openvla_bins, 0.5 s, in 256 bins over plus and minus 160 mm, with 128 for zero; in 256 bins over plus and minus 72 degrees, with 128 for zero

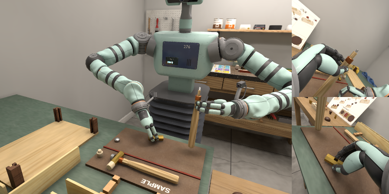R 33 156 667, 35 88 31, 9 30 -95, 15, tips 13 25 104, 20 52 105, 5 52 105. L 169 23 548, -94 -13 30, 33 -22 92, 10, tips 14 -29 105, 19 -52 105, 5 -50 105. Base. Camera 1260, 3 -94 -35

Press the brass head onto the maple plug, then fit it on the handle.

128 128 128 128 128 128 1 128 128 128 128 128 128 128 128 127 128 128 128 128 128 128 0 128 128 128 128 128 128 128 128 128 128 128 128
